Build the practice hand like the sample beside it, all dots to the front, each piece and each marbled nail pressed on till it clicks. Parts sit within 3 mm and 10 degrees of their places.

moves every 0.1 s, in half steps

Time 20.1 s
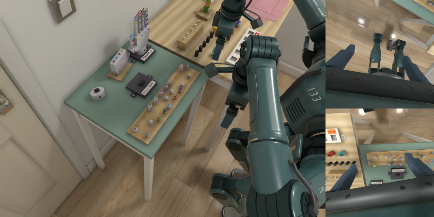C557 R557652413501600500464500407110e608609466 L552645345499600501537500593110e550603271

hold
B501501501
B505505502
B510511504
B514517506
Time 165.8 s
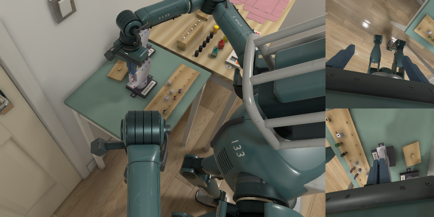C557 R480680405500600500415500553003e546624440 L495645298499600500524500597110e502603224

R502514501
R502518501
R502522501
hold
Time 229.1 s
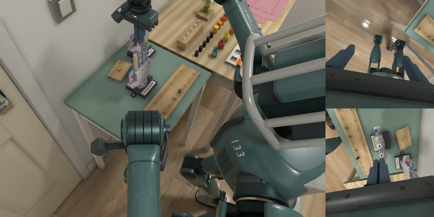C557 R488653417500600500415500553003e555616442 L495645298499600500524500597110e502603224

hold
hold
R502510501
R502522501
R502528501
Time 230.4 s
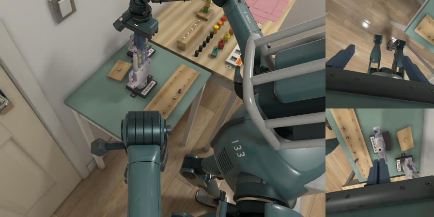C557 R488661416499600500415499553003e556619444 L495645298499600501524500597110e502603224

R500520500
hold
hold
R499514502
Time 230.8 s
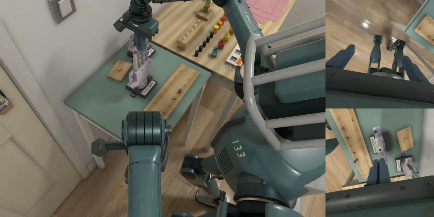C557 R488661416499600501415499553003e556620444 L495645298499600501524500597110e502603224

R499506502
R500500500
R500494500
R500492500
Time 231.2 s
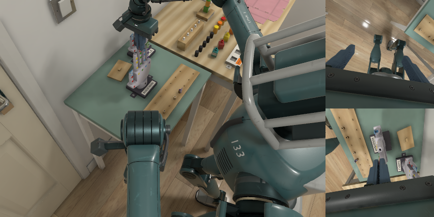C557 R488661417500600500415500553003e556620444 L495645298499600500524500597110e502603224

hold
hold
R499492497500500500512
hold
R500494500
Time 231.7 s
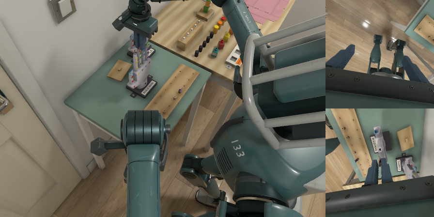C557 R488659416500600500415500553013e556619444 L495645298499600501524500597110e502603224

hold
R501500503
R500486500
R501468498
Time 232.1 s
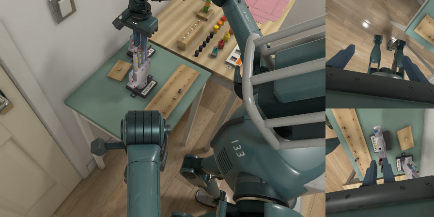C557 R488658417500600500415500553015e556619443 L495645298499600500524500597110e502603224

R505452499
R513446498
R531472495e525488505
R549508492500502500500
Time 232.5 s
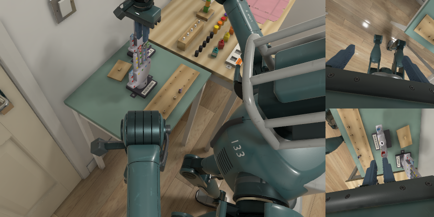C557 R491650416500600500415500553015e557616443 L495645298499600501524500597110e502603224

R565546492
R572572492
R572586492500502500500
R571590491
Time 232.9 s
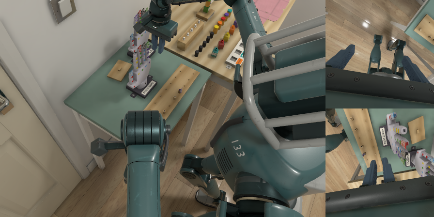C557 R505663414500600500416500554015e569623449 L495645298499600501524500597110e502603224

R569592490
R566594491498502499500
R563594491
R562594493
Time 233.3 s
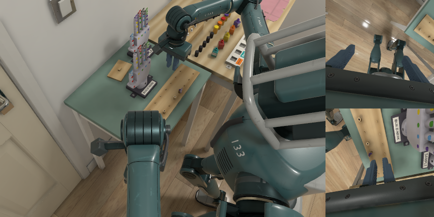C557 R519682412500600500417500555015e582634452 L495645298499600501524500597110e502603224

R558594493
R551592493
R535576495
R520556498
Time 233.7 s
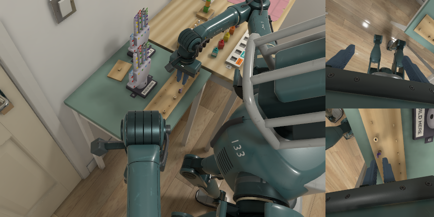C557 R529701411500600500417500555015e591641452 L495645298499600501524500597110e502603224

R507530500
R503512499
hold
hold
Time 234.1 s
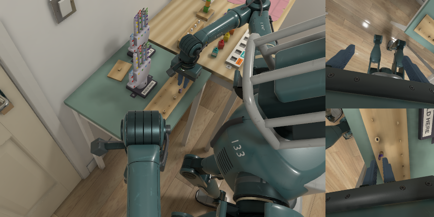C557 R530705411500600500417500555015e592642452 L495645298499600501524500597110e502603224

R500516500500496500495
R501532498500492500500
R501536498
R501528498
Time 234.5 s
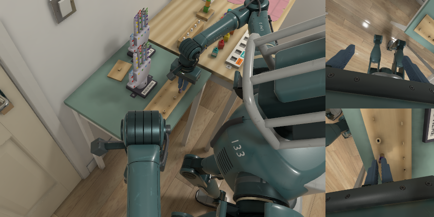C557 R530710410500600500415500552009e591643453 L495645298499600500524500597110e502603224

R500518500
R500512500
R498508499
R500506500
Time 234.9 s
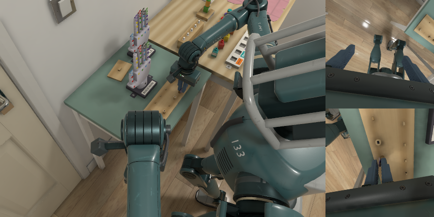C557 R530712410500600500415500552009e590643453 L495645298499600501524500597110e502603224

hold
R500506500
R500506500500500500491
hold
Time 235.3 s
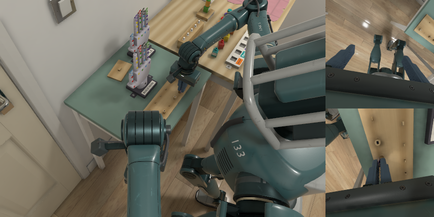C557 R530712411499600500415499552004e590643453 L495645298499600501524500597110e502603224

hold
hold
R500498500
R500484500
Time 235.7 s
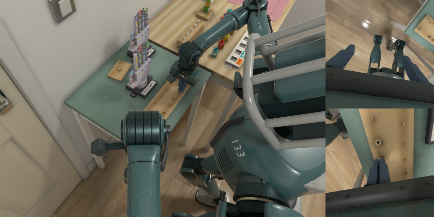C557 R530712410500600500415500553003e591643453 L495645298499600500524500597110e502603224

R497460501
R494436499
R479420499e486476501 Le501500498
R462410501
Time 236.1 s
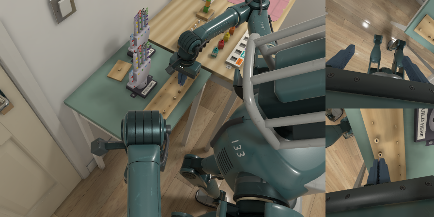C557 R527698410499600500415500552003e590641453 L495645298499600501524500597110e502603224

R448404501
R442408500
R437410500
R434410500500502500500
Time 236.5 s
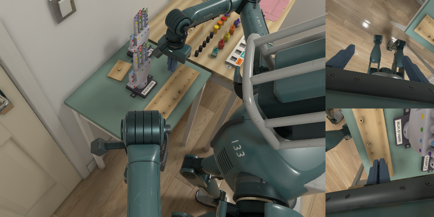C557 R515679411500600500415500552003e579632452 L495645298499600500524500597110e502603224

R433410502
R432412501e441446478
R432414501
R429416502
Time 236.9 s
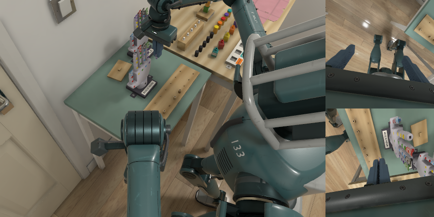C557 R501660411500600500415500553003e567622448 L495645298499600500524500597110e502603225

R429422502
R427432501
R436456501
R450490502
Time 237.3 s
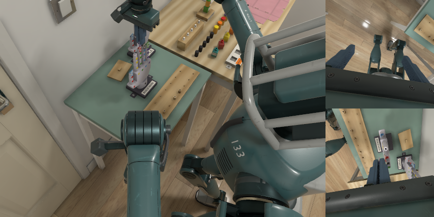C557 R487648411500600500415500553003e554614441 L495645298499600500524500597110e502603225

R470520503
R486538501
R496536500e502506504
R500520500e503500502
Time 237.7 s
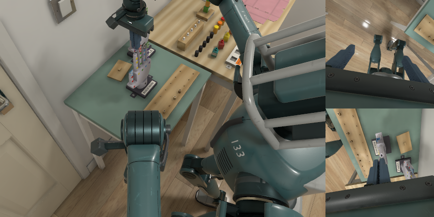C557 R484655412500600500415500553003e551615440 L495645298499600500524500597110e502603224

hold
hold
hold
R502510501
R503522502
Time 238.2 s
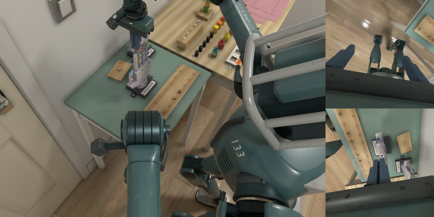C557 R485655411500600500415500553003e552615440 L495645298499600501524500597110e502603224

R501528503
R501526503
R500520500
R500514500
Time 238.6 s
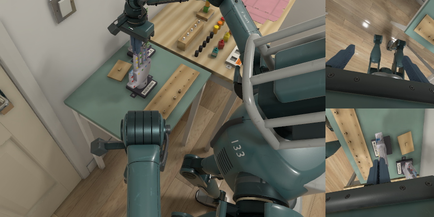C557 R485661412500600500415500553003e552618442 L495645298499600501524500597110e502603224

R500510500
R500510500
R500512500
R500514500
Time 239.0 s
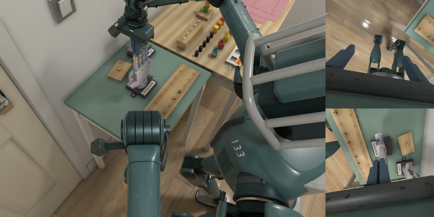C557 R485662412499600500415500553003e552618442 L495645298499600501524500597110e502603224

R500518500
R500522500
hold
R501520503
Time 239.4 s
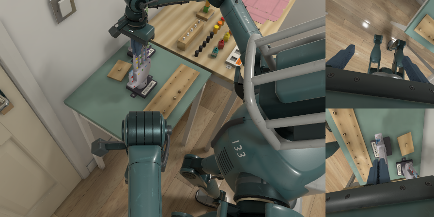C557 R485662411498600500415499553003e552619442 L495645298499600501524500597110e502603224

R501514503
R501508503
R500500500
R500494500
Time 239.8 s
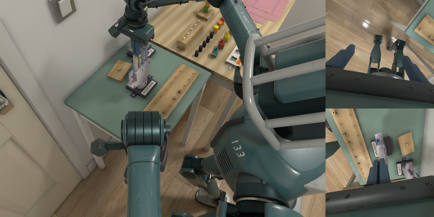C557 R485662412500600500415500553003e552619442 L495645298499600501524500597110e502603224

hold
R500494500
hold
hold
R500494500500500500512
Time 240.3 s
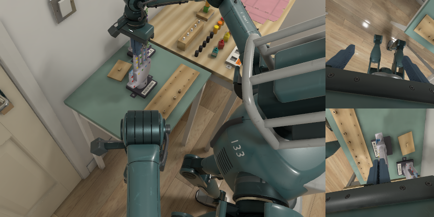C557 R485662412500600500415500553003e552619442 L495645298499600500524500597110e502603224

hold
hold
hold
R500494500
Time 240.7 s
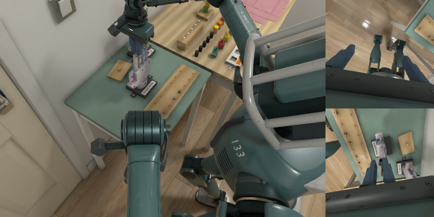C557 R485661412500600500415500553015e552618442 L495645298499600500524500597110e502603224

R500478500
R505458496
R516444493
R539446486
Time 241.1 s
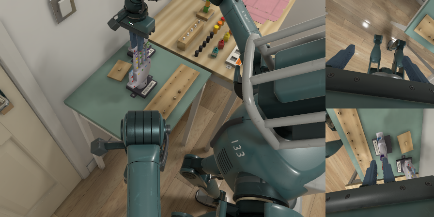C557 R486654411500600500415500553015e552616441 L495645298499600500524500597110e502603224

R569462474e544486512
R593480465500500500540e558494520
R601494463500500500540e561504523
R589502467500500500540
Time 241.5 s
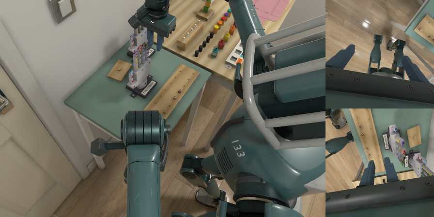C557 R503649405499600500415499553028e563614444 L495645298499600501524500597110e502603224

R569504474498500499532
R544502482
R520502491
R505502499
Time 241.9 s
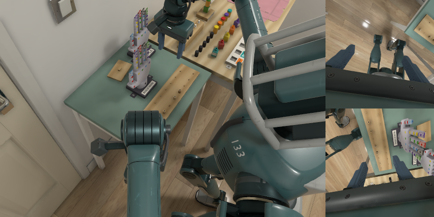C557 R513649401499600500415500553060e569616446 L495645298499600501524500597110e502603224

hold
hold
hold
hold
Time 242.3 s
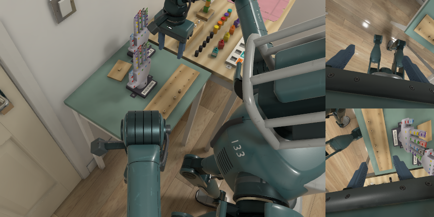C557 R514649401500600500415500553060e569616447 L495645298499600501524500597110e502603224

hold
hold
hold
hold
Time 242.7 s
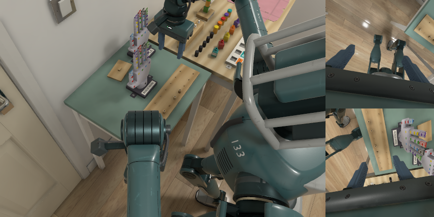C557 R513649401500600500415500553060e569616447 L495645298499600500524500597110e502603224

hold
hold
hold
hold
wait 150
done
